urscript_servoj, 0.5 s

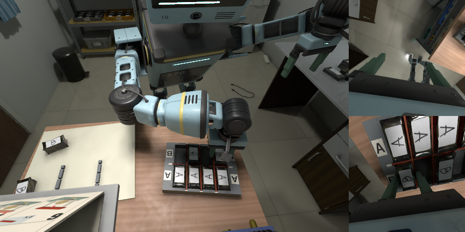R joints 129 12 -86 77 -88 96 -95, 573 -28 47, 0 0 -100, -34 -94 0, 48. L joints 159 54 -88 103 -62 113 -125, 449 294 248, 0 0 -100, 0 -100 0, 110. Torso joints 265. Base. Camera 810 -266 595, -63 19 -76, 29 96 0
servoj([2.2550, 0.2115, -1.4966, 1.3476, -1.5307, 1.6713, -1.6518]) # right
rq_move(144) # right
servoj([2.7833, 0.9502, -1.5376, 1.8039, -1.0895, 1.9736, -2.1816]) # left
rq_move(0) # left
set_torso([0.265])
set_base([0.000, 0.000, 0.0000])

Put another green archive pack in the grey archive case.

servoj([2.3043, 0.2747, -1.4626, 1.3938, -1.4929, 1.7256, -1.6310]) # right
servoj([2.7836, 0.9491, -1.5375, 1.8040, -1.0890, 1.9737, -2.1803]) # left
